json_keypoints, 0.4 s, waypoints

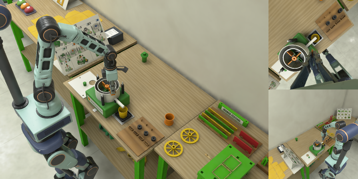R 379 -107 1003, 0 -1 -100, -45 -89 1, 4. Base. Camera -288 -1111 2264, 44 53 -72, 77 -64 0
{"arm": {"points": [378.9, -106.2, 1122.5, 384.6, -96.9, 1002.4, 373.9, -117.9, 1002.6]}, "base": [0.0, 0.0, 0.000]}

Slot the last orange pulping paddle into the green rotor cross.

{"arm": {"points": [377.8, -15.3, 1132.5, 378.5, -5.2, 1012.5, 377.3, -25.2, 1012.5]}, "base": [-0.6, 0.3, 0.000]}
